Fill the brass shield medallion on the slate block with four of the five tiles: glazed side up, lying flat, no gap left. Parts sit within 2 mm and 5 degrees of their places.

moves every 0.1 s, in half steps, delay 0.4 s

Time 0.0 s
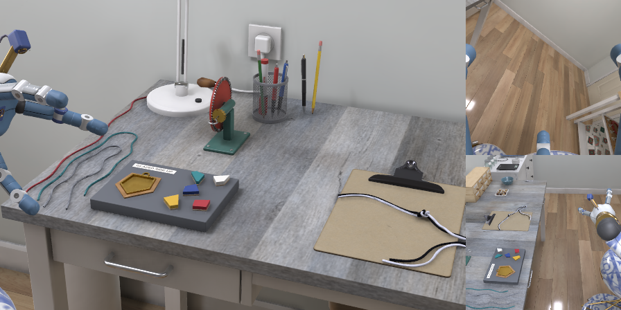C526 R448598457588528460463486408142t500418647i571541647m429541647e327614450

hold
B503499500
B512497500
B524495500
B533493500
B538492500
B538492499
B534493499
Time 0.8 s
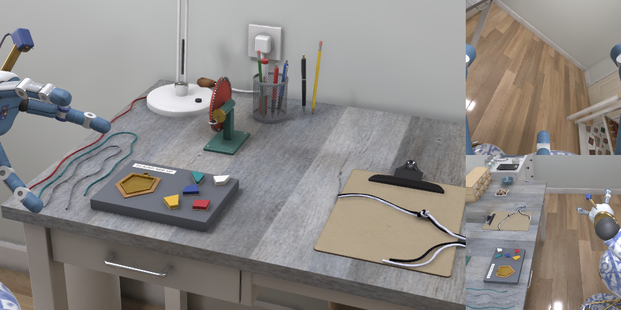C526 R450598460588528461463486408142t500418647i571541647m429541647e328614452

B525495500
B514497500
hold
hold
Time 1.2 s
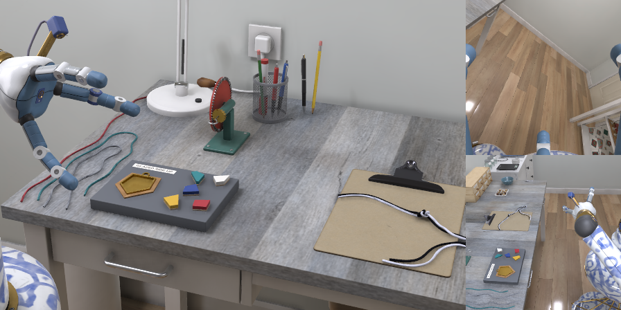C526 R458598474588528460463486408142t500418647i571541647m429541647e335614466

hold
hold
hold
hold
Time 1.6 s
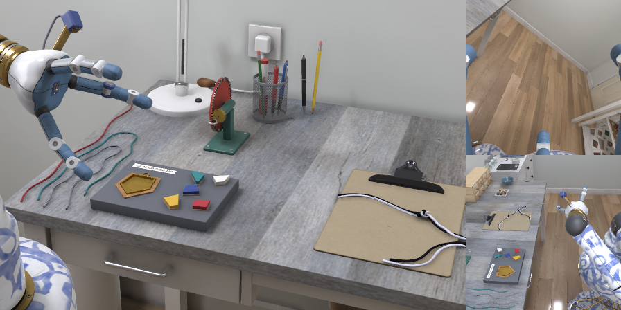C526 R460598479587528460463486408142t500418647i571541647m429541647e339614472

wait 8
R509514521500494506500
R517528543501486513500
R524542563501478520500
R528550576502472522500
R528556582503470525500
